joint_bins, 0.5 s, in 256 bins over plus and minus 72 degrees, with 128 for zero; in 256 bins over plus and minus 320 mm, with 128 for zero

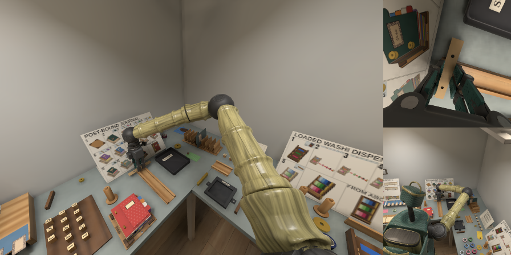R joints 107 26 62 94 -76 -68 -48, 783 -39 33, 1 1 -100, -94 -34 -1, 23. Torso joints 562. Base. Head -29 30. Camera 129 -44 635, 76 -42 -50, -49 -87 0

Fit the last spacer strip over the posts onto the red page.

133 130 137 138 135 117 94 43 128 128 128 128 128 128
